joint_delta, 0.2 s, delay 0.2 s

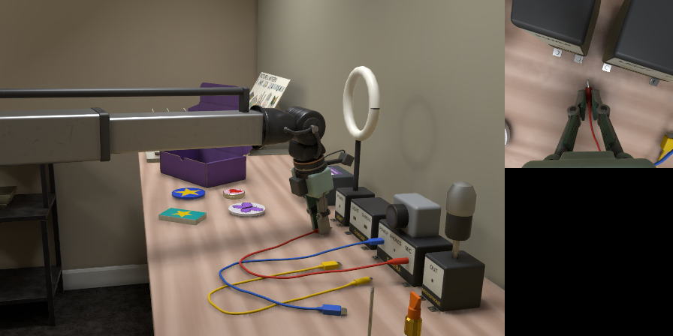R joints -14 88 239 265 2 -74 -5, 1041 248 19, 24 9 -97, 32 -95 0, 10. Torso joints 574. Base. Camera 656 -770 408, 22 95 -24, 98 -22 1

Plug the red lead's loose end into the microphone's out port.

R521533496496497467512490 B500500500
